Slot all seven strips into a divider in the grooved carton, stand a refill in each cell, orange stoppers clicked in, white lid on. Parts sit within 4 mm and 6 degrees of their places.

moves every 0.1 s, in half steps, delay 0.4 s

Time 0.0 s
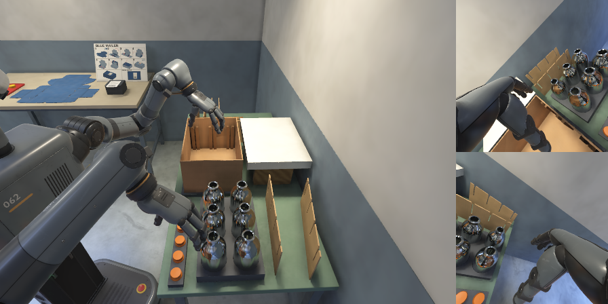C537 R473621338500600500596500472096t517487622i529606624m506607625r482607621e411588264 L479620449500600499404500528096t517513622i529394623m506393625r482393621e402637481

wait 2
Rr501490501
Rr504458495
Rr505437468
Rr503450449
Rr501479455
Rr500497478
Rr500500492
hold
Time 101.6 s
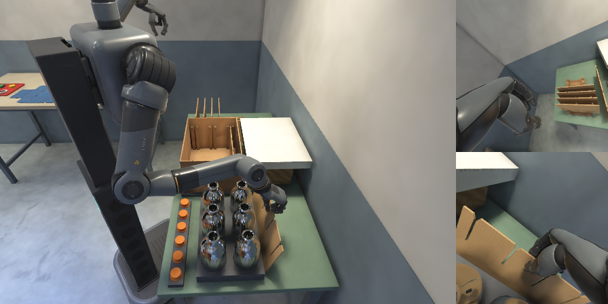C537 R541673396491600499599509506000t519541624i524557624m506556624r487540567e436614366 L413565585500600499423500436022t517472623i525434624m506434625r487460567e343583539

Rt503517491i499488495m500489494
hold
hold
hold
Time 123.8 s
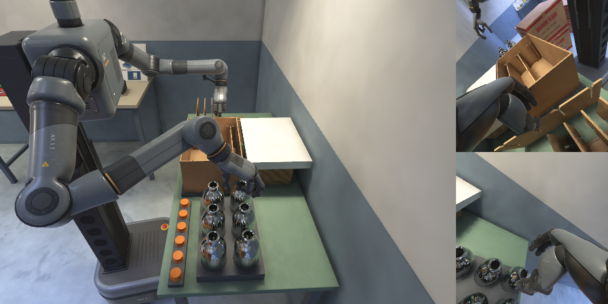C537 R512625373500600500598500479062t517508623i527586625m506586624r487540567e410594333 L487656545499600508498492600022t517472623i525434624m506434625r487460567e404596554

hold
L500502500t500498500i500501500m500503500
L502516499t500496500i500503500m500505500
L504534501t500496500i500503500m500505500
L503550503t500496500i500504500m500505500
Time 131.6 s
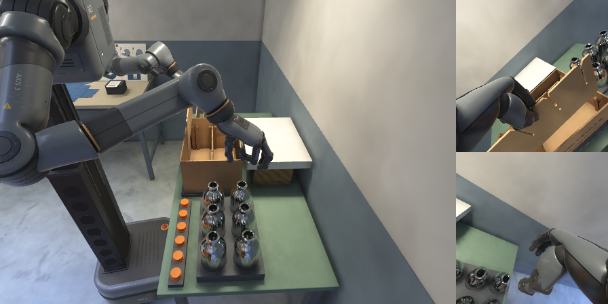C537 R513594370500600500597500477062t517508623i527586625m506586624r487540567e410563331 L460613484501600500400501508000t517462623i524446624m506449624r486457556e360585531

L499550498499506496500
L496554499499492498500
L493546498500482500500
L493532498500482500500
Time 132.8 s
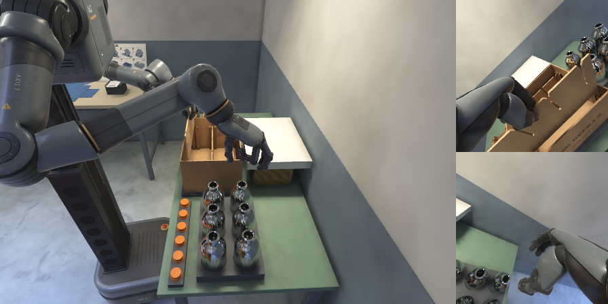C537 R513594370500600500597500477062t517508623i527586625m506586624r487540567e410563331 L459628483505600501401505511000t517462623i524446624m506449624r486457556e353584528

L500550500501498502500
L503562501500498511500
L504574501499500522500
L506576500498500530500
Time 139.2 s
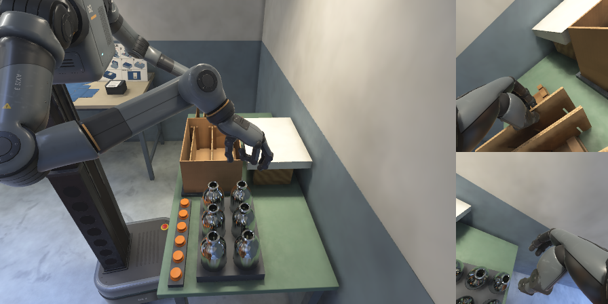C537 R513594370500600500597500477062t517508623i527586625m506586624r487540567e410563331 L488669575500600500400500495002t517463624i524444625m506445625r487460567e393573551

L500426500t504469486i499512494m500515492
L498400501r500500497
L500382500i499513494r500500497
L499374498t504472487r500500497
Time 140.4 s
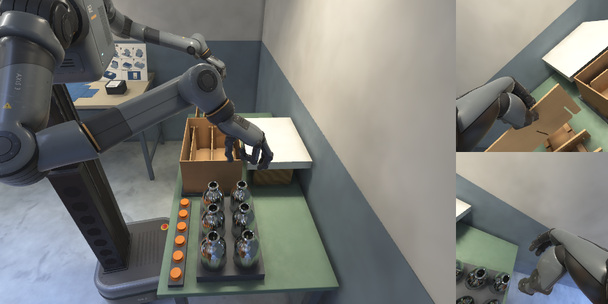C537 R513594370500600500597500477062t517508623i527586625m506586624r487540567e410563331 L487620567501600500400501503000t517461623i524446624m506447625r487459559e375554565

L486502369498540501500
L486502369498540501500
L488500369500540500500
L488498371500540500500
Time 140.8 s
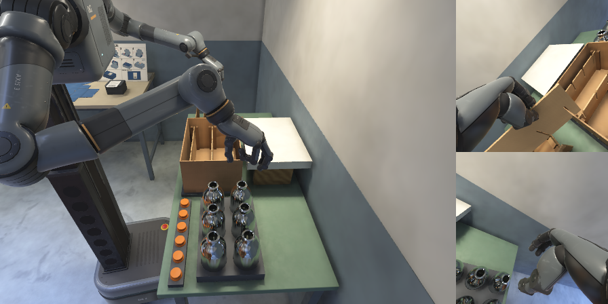C537 R513594370500600500597500477062t517508623i527586625m506586624r487540567e410563331 L484616541500600501405500531000t517461623i524446624m506447625r487458557e374552566

L488500371498540501500
L487500371498540501500
L487500371498540501500
L487498371500540500500
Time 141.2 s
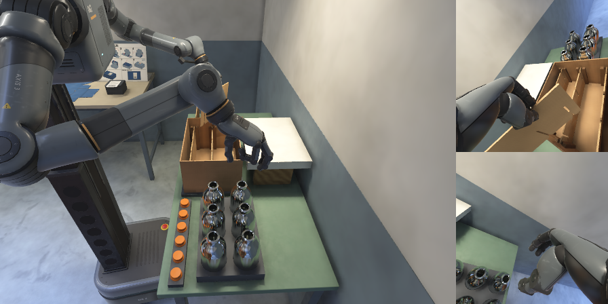C537 R513594370500600500597500477062t517508623i527586625m506586624r487540567e410563331 L481616512500600501418500558000t517461623i524446624m506447625r487458557e380557564

L487498371500540500500
L487500373498538501500
L489500383498536501500
L490498398498532501500
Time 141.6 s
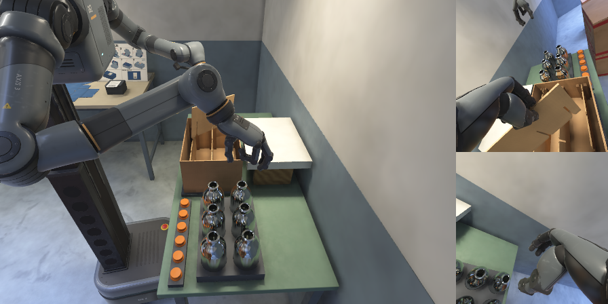C537 R513594370500600500597500477062t517508623i527586625m506586624r487540567e410563331 L478616484500600500440500580000t517461623i524446624m506447625r487458557e392564559

L493498426500522500500
L494500453499514498500
L496500478
L498500494498502501500
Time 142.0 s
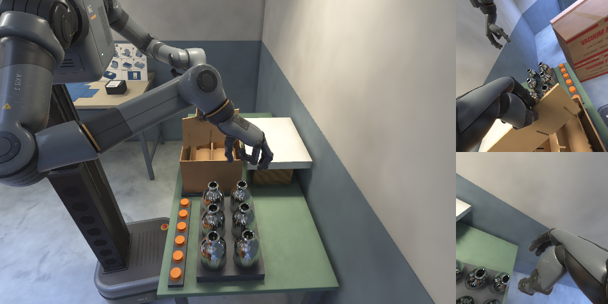C537 R513594369500600500597500477062t517508623i527586625m506586624r487540567e410563331 L475616457500600500464500593000t517461623i524446624m506447625r487458557e407570548

hold
R500500500
hold
L498498501498504494500
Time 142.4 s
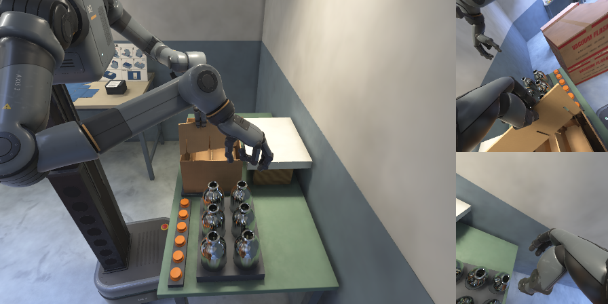C537 R513594369500600500597500477062t517508623i527586625m506586624r487540567e410563331 L474616448500600500473500596000t517461623i524446624m506447625r487458557e414572542

L496498501495508491500
L495510504492510490500
L493524505492510490500
L495536504495514493500
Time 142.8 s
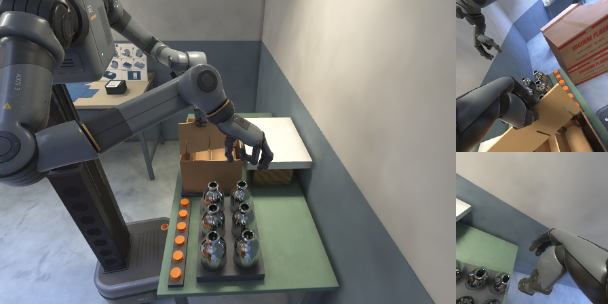C537 R513594369500600500597500477062t517508623i527586625m506586624r487540567e410563331 L474616448500600500474501596000t517461623i524446624m506447625r487458557e414572542

L498542501499520496500
L499536498500524500500
L501528497500524500500
L502518499500520500500
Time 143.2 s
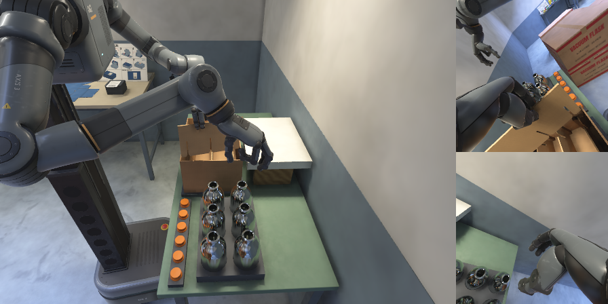C537 R513594370500600500597500477062t517508623i527586625m506586624r487540567e410563331 L473619449507600494482507598000t517461623i524446624m506447625r487458557e411572544

L498514501500514500500
L498506501500508500500
hold
Lt505473487i499515493r500499499
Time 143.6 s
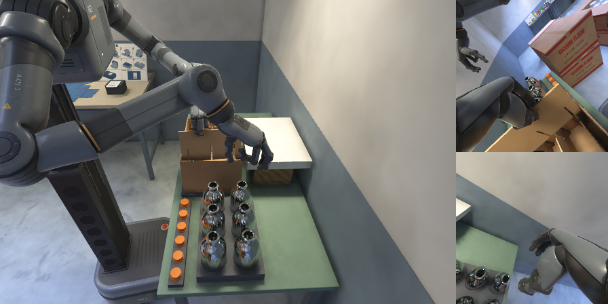C537 R513594369500600500597500477062t517508623i527586625m506586624r487540567e410563331 L473626449507599493498507600000t517461623i524446624m506447625r487458557e414571543

hold
L500502500
L500514500
L501530502
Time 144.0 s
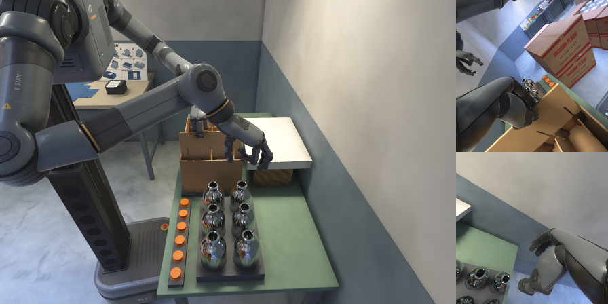C537 R513594370500600500597500477062t517508623i527586625m506586624r487540567e410563331 L473628449507599492504507600000t517461623i524446624m506447625r487458557e416570543

L501538502
L498544501
L498558501
L500568500
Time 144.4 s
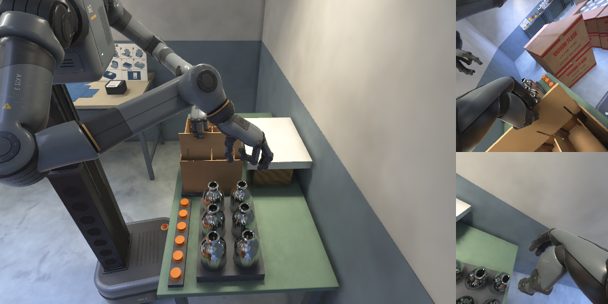C537 R513594369500600500597500477062t517508623i527586625m506586624r487540567e410563331 L473630449507599492504507600000t517461623i524446624m506447625r486457556e416571542

L500564500
L498556501498500501500
L500542500494500500500
L499534503491500499500
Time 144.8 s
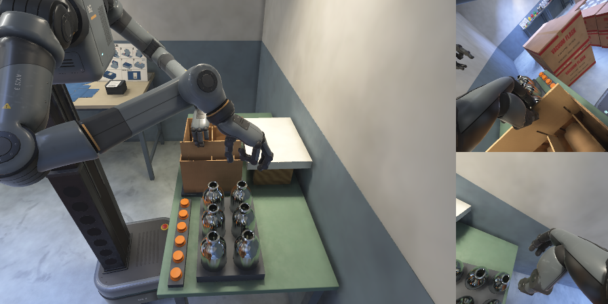C537 R513594369500600500597500477062t517508623i527586625m506586624r487540567e410563331 L473641449507600493504507600000t517461623i524446624m506447625r486457556e415573540

L499526504480500498500
L500522506471500497500
L499522509468500499500
L500522506466500499500
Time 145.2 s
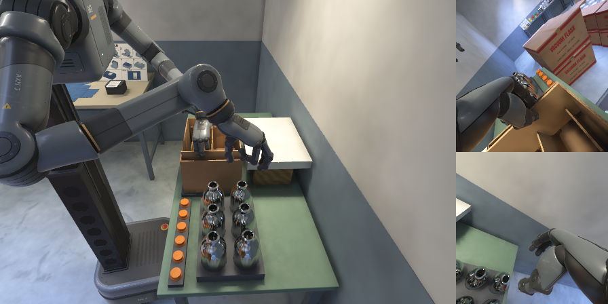C537 R513594369500600500597500477062t517508623i527586625m506586624r487540567e410563331 L473652449506599490503510599000t517461623i524446624m506447625r486457556e414576536

L499532504468500499500
L499540503473500497500
L500544500484500497500t504474489m500516491
L500546500
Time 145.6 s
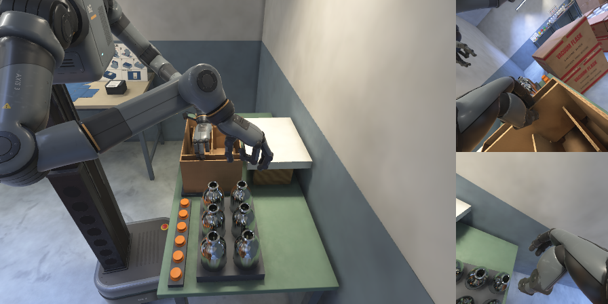C537 R513594370500600500597500477062t517508623i527586625m506586624r487540567e410563331 L473657450507595470504530595000t517460623i524445624m506447625r486457556e411579535

L500540500
L501530502
L500516500t504476489i499518492m500518489
hold
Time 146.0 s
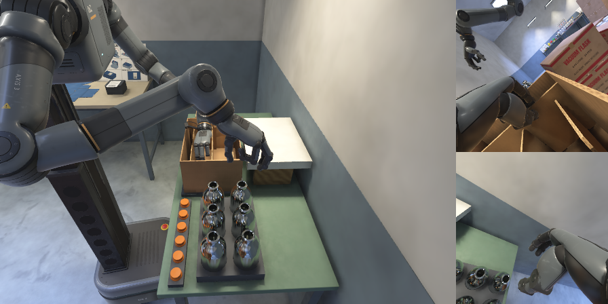C537 R513594369500600500597500477062t517508623i527586625m506586624r487540567e410563331 L473666450509589455504545589000t517459623i524444625m506446626r486457556e408584528

hold
hold
L498502501t503482492i499514494m500514492
L498500501t501494498i500505499m500505498
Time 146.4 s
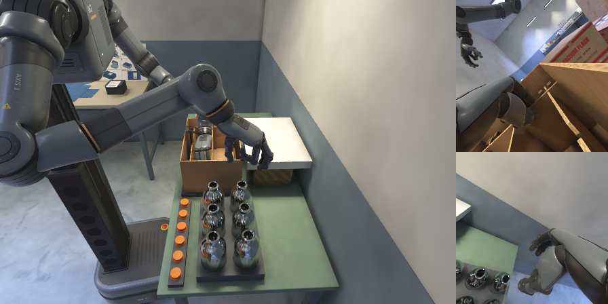C537 R513594370500600500597500477062t517508623i527586625m506586624r487540567e410563331 L473670450509589455504545589000t517459623i524444625m506445626r486457556e410585523

Lt500501500i500499500m500499500
Lt500501500i500499500m500499500
Lt500502500i500499499m500499499
Lt500502500i500498499m500498499
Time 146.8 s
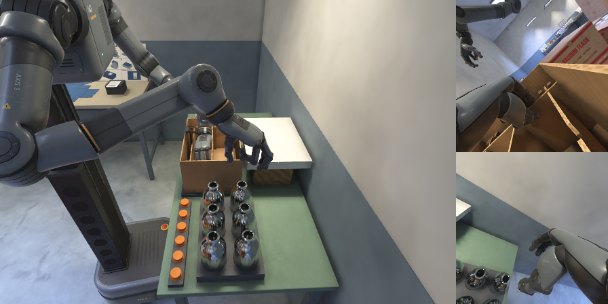C537 R513594369500600500597500477062t517508623i527586625m506586624r487540567e410563331 L473670450509589455504545589000t517459623i524444625m506445626r486457556e410585523

Lt500506500i500495499m500494499r500501502
Lt500507500i500495500m500494499r500501505
Li500498500r500501505
Lt500502500i500501500r500501505
L501496497t500504501i500498500m500494500r500501505
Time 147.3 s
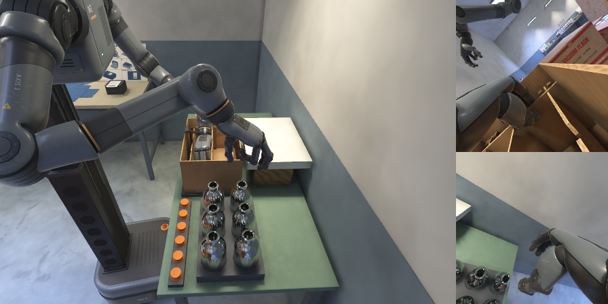C537 R513594369500600500597500477062t517508623i527586625m506586624r487540567e410563331 L473670450509589455504545589005t517462623i525440624m506442626r486457556e410585523

L501480497t500504501i500496501m500493500r500501504
L500458500i500497500m500492500r500501503
L499426498t500502500m500493500e486482558
L498404507503496503500e485470573
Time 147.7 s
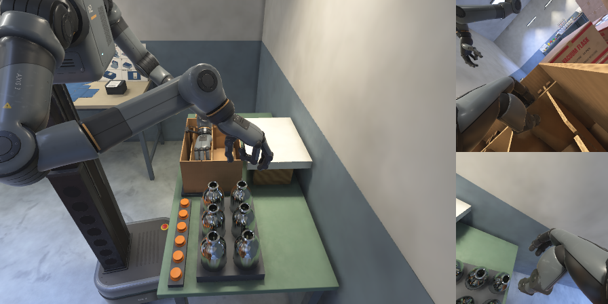C537 R513594370500600500597500477062t517508623i527586625m506586624r487540567e410563331 L473670450509589455504545589014t517468623i525438624m506438624r487459563e409585523

L497416541515482507500m500495501e478456588
L499446581528468513500m500501501e473446592
L502466603534460518500m500503500
L504476609534456518500m500504500
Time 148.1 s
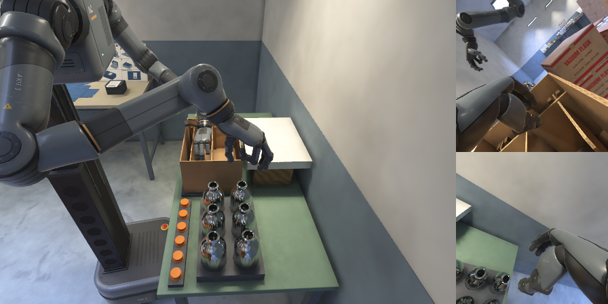C537 R513594370500600500597500477062t517508623i527586625m506586624r487540567e410563331 L473659451509589455503544590022t517472624i525434624m506433624r487460566e407583530

L505482617531452517500
L504488621527450516500
L503492624521450512500
L503494628516450509500
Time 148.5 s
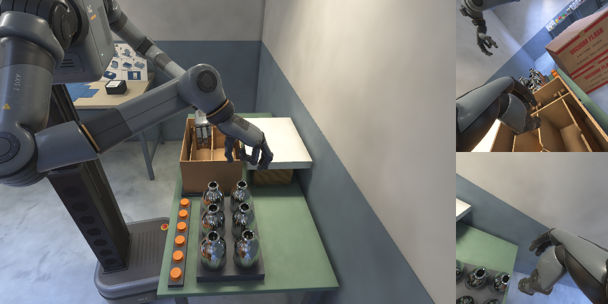C537 R513594369500600500597500477062t517508623i527586625m506586624r487540567e410563331 L473648469507597477477524594023t517472624i525434624m506432624r487460566e402572549

L502496633508450506500
L503500635503450503500
L503502635502450499500
L503502630502450499500
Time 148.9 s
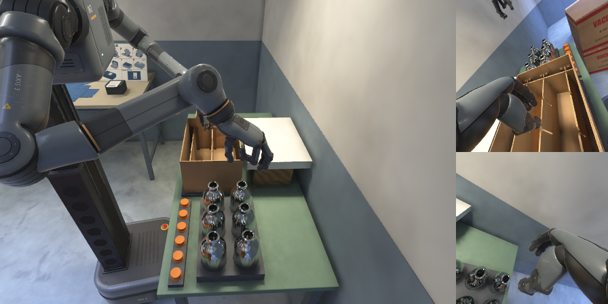C537 R513594369500600500597500477062t517508623i527586625m506586624r487540567e410563331 L474645496501600497443503582022t517473624i525434624m506434624r487460566e392564559

L504508632500450500500
L504512632500452500500
L503520628502452499500
L503526628502452499500
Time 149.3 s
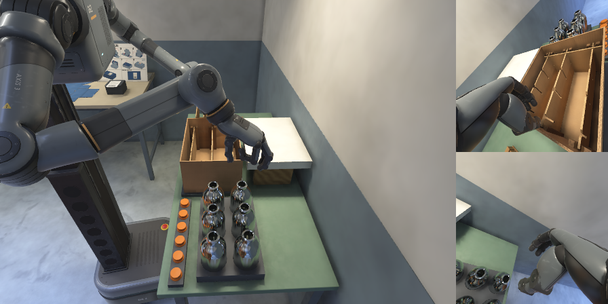C537 R513594370500600500597500477062t517508623i527586625m506586624r487540567e410563331 L475645525500600500417500555022t517473624i525434624m506434624r487460566e380559563

L502530616500456500500
L502530601500462500500
L502526573502472499500
L503518544502482499500
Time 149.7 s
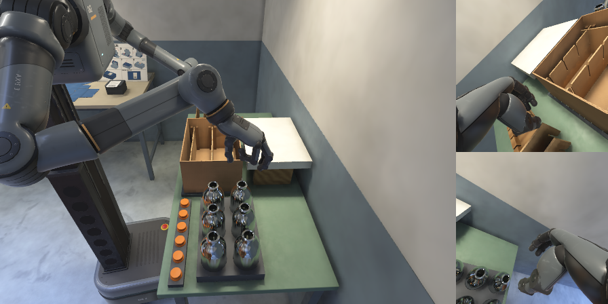C537 R513594369500600500597500477062t517508623i527586625m506586624r487540567e410563331 L476648554500600499402500521022t517473624i525434624m506434624r487460566e374558563

L502508518
L500502506
hold
hold
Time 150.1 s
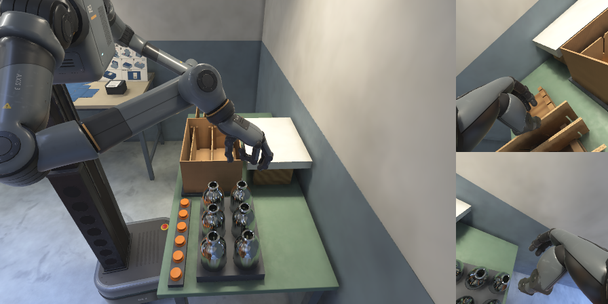C537 R513594370500600500597500477062t517508623i527586625m506586624r487540567e410563331 L476654573500600499400500496022t517473624i525434624m506434624r487460566e375562561

L501518497t500497500i500502500m500503500
L501536497502502499500t500495500i500504500m500505500
L502550499i500504500m500505500
L502554499t500495500i500504500m500505500
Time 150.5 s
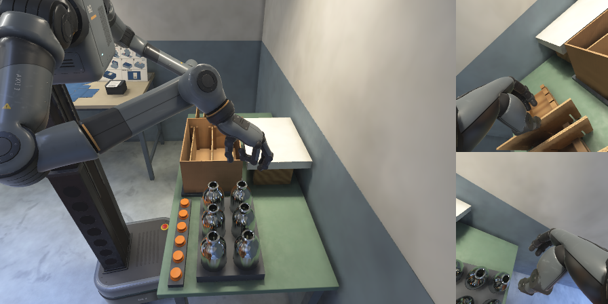C537 R513594369500600500597500477062t517508623i527586625m506586624r487540567e410563331 L476655575500600499400500494022t517473624i525434624m506434624r487460566e375563560

L500548500t500496500i500504500m500505500
L500536500t500496500i500504500m500505500
L500520500t500495500i500505500m500505500
Lt500495500i500505500m500505500
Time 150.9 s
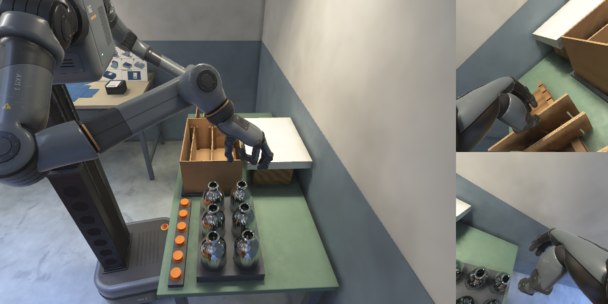C537 R513594369500600500597500477062t517508623i527586625m506586624r487540567e410563331 L476663575500600500400500495013t517468624i525438624m506439625r487460566e378567558

Lt500497500i500505500m500502500
Lt500498499i500502500
L498496501t501487496i500504498m500506497r500500499
L500480500t503477490i499509495m500511494r500500497
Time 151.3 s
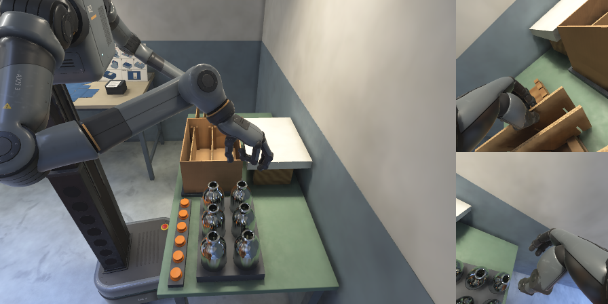C537 R513594370500600500597500477062t517508623i527586625m506586624r487540567e410563331 L476670575500600500400500495003t517463624i524443625m506445625r487460566e382570555

L500456500t504470486i499513494m500515492
L498428501r500500497
L498404494500502500500t504473487i499514494m500515491r500500497
L498386477500508500500r500500497
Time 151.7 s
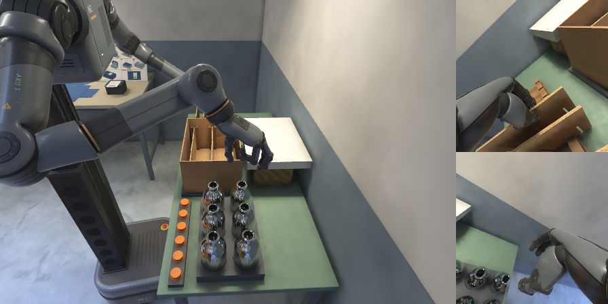C537 R513594369500600500597500477062t517508623i527586625m506586624r487540567e410563331 L476669575500600500400500495000t517462624i524445624m506446625r487460566e382570555

L499382460501514502500r500500497
L498382452499518503500
L498384446498520501500r500499497
L498390433498524501500
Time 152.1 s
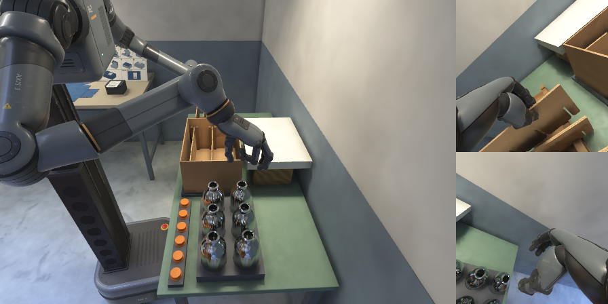C537 R513594370500600500597500477062t517508623i527586625m506586624r487540567e410563331 L476652574501600501400501496000t516460623i524445624m506446625r487460562e375564560

L497408418499530503500
L496442398499538503500r500499499
L496474381498544501500
L498492374498548501500
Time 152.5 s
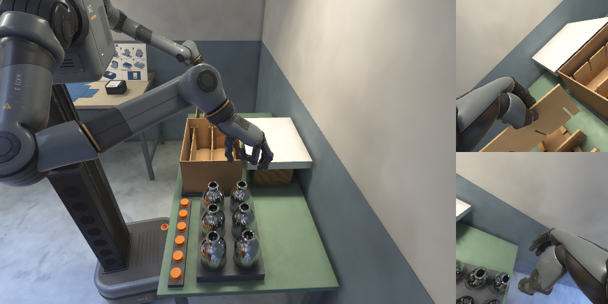C537 R513594370500600500597500477062t517508623i527586625m506586624r487540567e410563331 L476626563501600501400501510000t516460623i524445624m506446625r487459558e368548567

L497498372498548501500
L497500372498548501500
L496500368498548501500
L497498370500548500500
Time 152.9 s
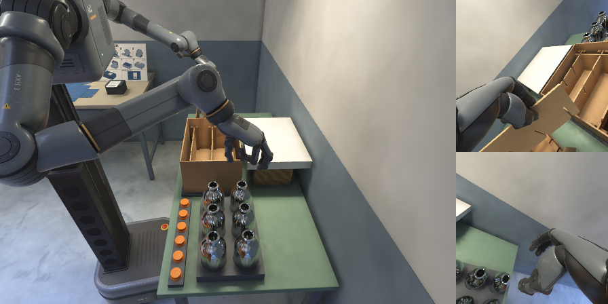C537 R513594369500600500597500477062t517508623i527586625m506586624r487540567e410563331 L475615540500600501407500538000t516460623i524445624m506446625r487458557e370539570

L495498372500548500500
L495498372498548501500
L495500372498546501500
L498500384500542500500
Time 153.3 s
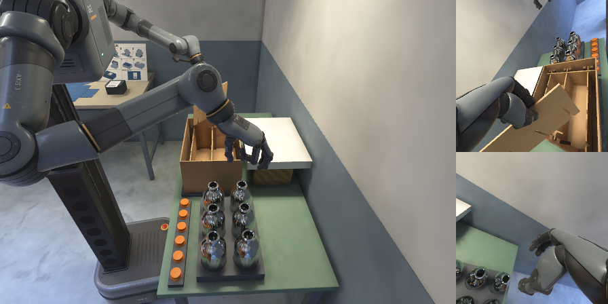C537 R513594370500600500597500477062t517508623i527586625m506586624r487540567e410563331 L474615512500600500427500568000t516460623i524445624m506446625r487458557e378546569

L498500399500536500500
L498498429498526501500
L497498455498518501500
L496500478
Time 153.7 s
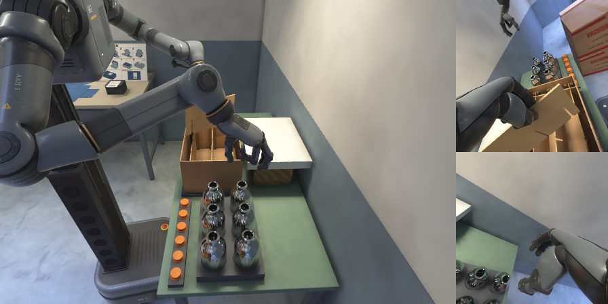C537 R513594370500600500597500477062t517508623i527586625m506586624r487540567e410563331 L473615485500600500455500589000t516460623i524445624m506446625r487458557e393556564

L500500494499502498500
hold
hold
L498500501495502498500
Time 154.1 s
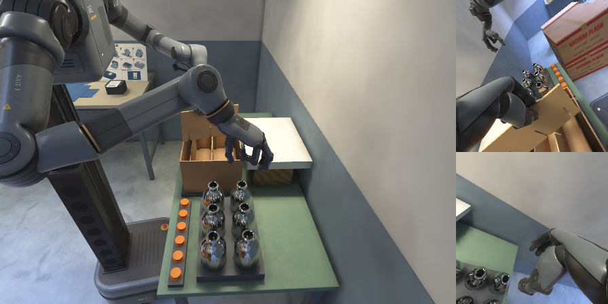C537 R513594369500600500597500477062t517508623i527586625m506586624r487540567e410563331 L473615470500600500472500596000t516460623i524445624m506446625r487458557e405562557

L498504501492506496500
L498520501492508494500
L500536500492510494500
L499540503495516498500
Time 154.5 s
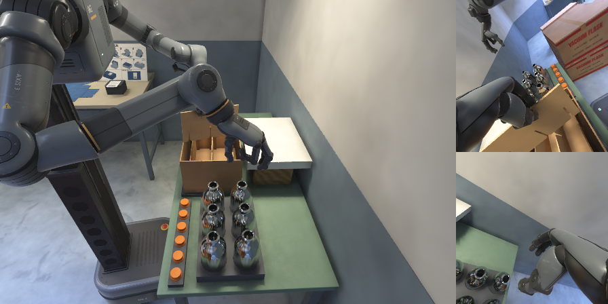C537 R513594370500600500597500477062t517508623i527586625m506586624r487540567e410563331 L473615470501600500473501596000t516460623i524445624m506446625r487458557e405562556

L498536507497520499500
L499530509500524500500
L499526509500524500500
L500518506500520500500
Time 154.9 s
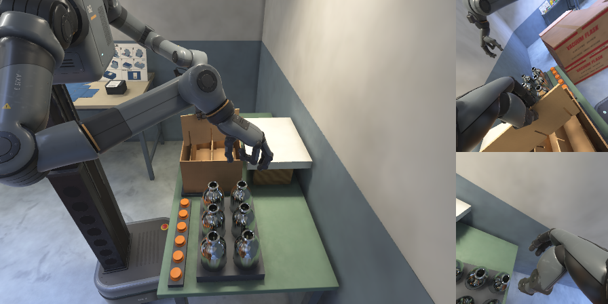C537 R513594370500600500597500477062t517508623i527586625m506586624r487540567e410563331 L472621470504600493480507598000t516460623i524445624m506446625r487458557e403563557

L499512504500514500500
hold
hold
Lt505474488i499515494r500499499
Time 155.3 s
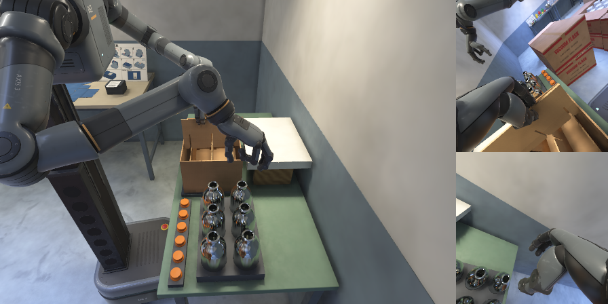C537 R513594369500600500597500477062t517508623i527586625m506586624r487540567e410563331 L472627472503600492497508600000t516460623i524445624m506446625r487458557e406563556

hold
L501504502
L499518503
L496532501503500501500
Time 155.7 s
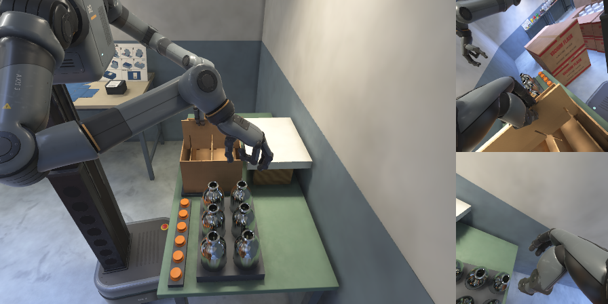C537 R513594369500600500597500477062t517508623i527586625m506586624r487540567e410563331 L472628472503600492501508600000t517460623i524445624m506446625r487458557e407563555

L497542499
L500550500
L500564500
L498574501
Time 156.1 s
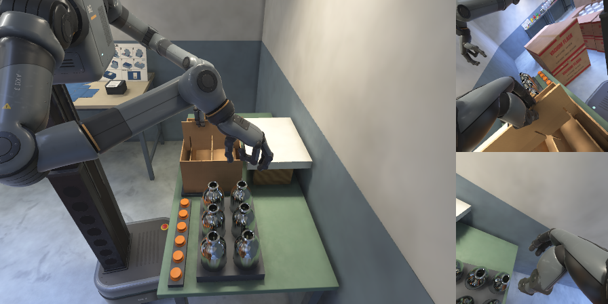C537 R513594369500600500597500477062t517508623i527586625m506586624r487540567e410563331 L472631472503600492501508600000t517460623i524445625m506446624r486457556e407563555

L500568500499500498500
L500558500
L500560500
L500568500
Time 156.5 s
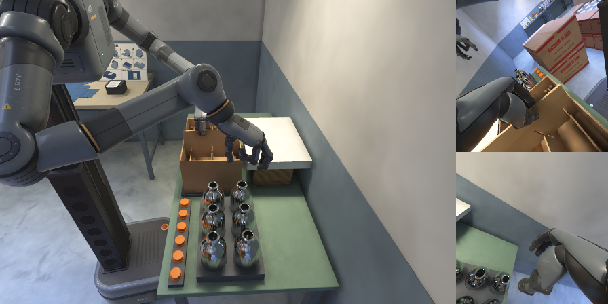C537 R513594369500600500597500477062t517508623i527586625m506586624r487540567e410563331 L472643472502600493501507600000t517460623i524445625m506446624r486457556e407567551

L500570500
L500564500
L499548503
L501534502
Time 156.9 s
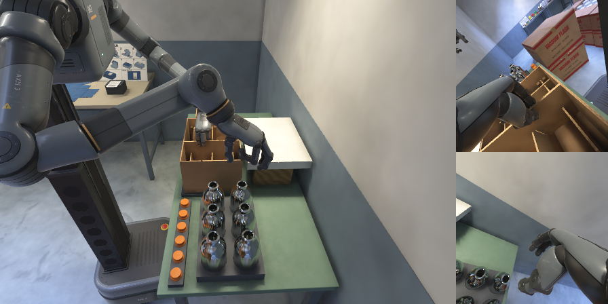C537 R513594370500600500597500477062t517508623i527586625m506586624r487540567e410563331 L472657472503600493501507600000t517460623i524445625m506446624r486457556e408572546

L500516500
Li499516493m500514492
hold
hold
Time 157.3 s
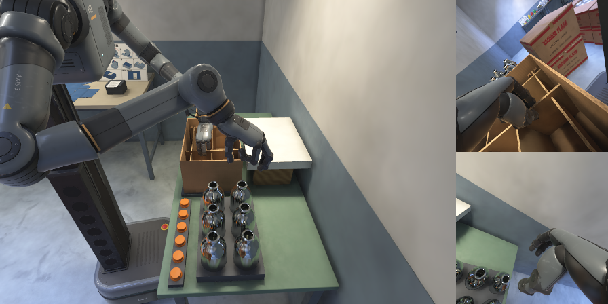C537 R513594369500600500597500477062t517508623i527586625m506586624r487540567e410563331 L472670472503600493501507600000t517460623i524445625m506446624r486457556e409577539

Lt503480492i499512495m500511495
L499502503t501493498i500504499m500504499
Lt500501500i500499500m500499500
Lt500501500i500499500
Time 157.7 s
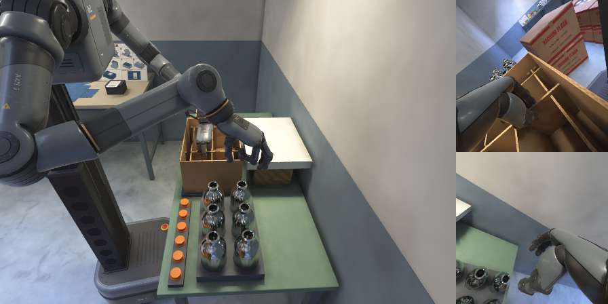C537 R513594369500600500597500477062t517508623i527586625m506586624r487540567e410563331 L472670472503600493501507600000t517460623i524445625m506446624r486457556e409577538

Lt500501499i500498499m500498499
L500500500t500502500i500498500m500498500
Lt500505500i501495500m500494500r500501502
Lt500505500r500501505
Lr500501505
